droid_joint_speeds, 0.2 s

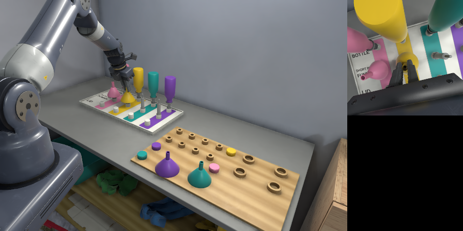R joints 0 63 57 -11 41 -150, 719 -27 874, 32 -13 -94, -38 -93 0, 13. Torso joints 535. Base. Camera -334 -432 1326, 87 14 -47, 18 -98 4

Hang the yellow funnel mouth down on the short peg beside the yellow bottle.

[0.00, 0.00, 0.00, 0.00, 0.00, 0.00, 0.69, 0.000, 0.000, 0.000, 0.00]
